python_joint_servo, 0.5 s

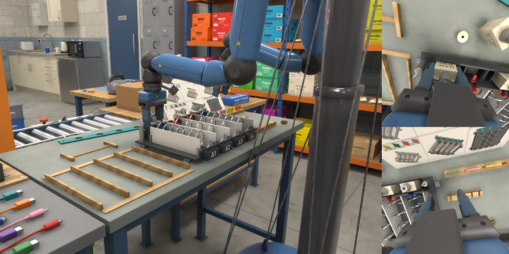R joints -27 -10 121 -6 -99 25, 381 -91 992, 23 -1 -97, 0 -100 1, 58. L joints 10 -1 99 0 -98 -10, 419 274 917, 0 0 -100, 0 -100 0, 49. Torso joints 831. Base. Camera -388 1047 1219, 61 -75 -27, -77 -63 1
right.servo_j([-0.464, -0.173, 2.103, -0.109, -1.730, 0.432])
right.gripper.move(0.058)
left.servo_j([0.175, -0.026, 1.734, 0.001, -1.710, -0.172])
left.gripper.move(0.049)
torso.move(0.831)
base.move(0.000, 0.000, 0.000)

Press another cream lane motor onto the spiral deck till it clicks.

right.servo_j([-0.464, -0.173, 2.109, -0.109, -1.736, 0.431])
left.servo_j([0.170, -0.040, 1.759, 0.000, -1.716, -0.168])
left.gripper.move(0.040)
torso.move(0.830)
